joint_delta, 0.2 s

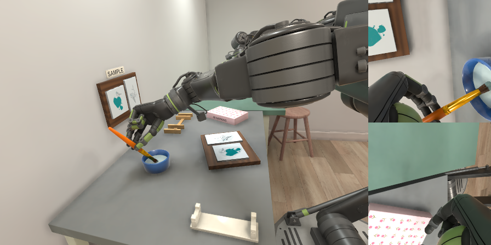R joints 69 91 -71 114 -64 80 -11, 363 -342 119, 50 64 -59, -71 -8 -70, 8, tips 15 30 125, 16 63 125, 7 44 75, -10 40 66, -22 39 59. L joints 86 18 -102 81 24 -75 31, 660 123 100, 43 70 -57, -85 52 0, 8, tips 16 -34 124, 25 -56 125, 6 -58 125, -10 -43 56, -22 -42 51. Torso joints 281. Base. Camera 433 568 341, 18 -91 -38, -98 -15 -11

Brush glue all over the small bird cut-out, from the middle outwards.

Rt500500500i500500500m500500500r500500500l500500500 L504504503501504501495492t503483494i497509496m499507496r500500500l500500500 B500500500
